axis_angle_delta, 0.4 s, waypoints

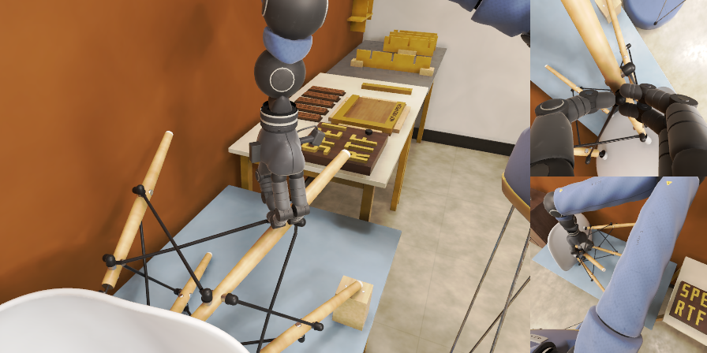R 627 -84 438, 0 0 -100, -32 95 0, 4, tips 0 -16 159, 15 11 160, -15 11 160. Base. Camera 686 528 889, -5 -86 -51, -100 6 0

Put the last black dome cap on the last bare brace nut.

position: 0.0 0.0 -0.4; rotation: 0.59 0.22 -0.78 0.8; gripper: 0.1; thumb: 0.0 0.1 -0.1; index: 0.0 -0.2 -0.1; middle: 0.0 -0.2 -0.1
base: 0.0 0.0 0.0
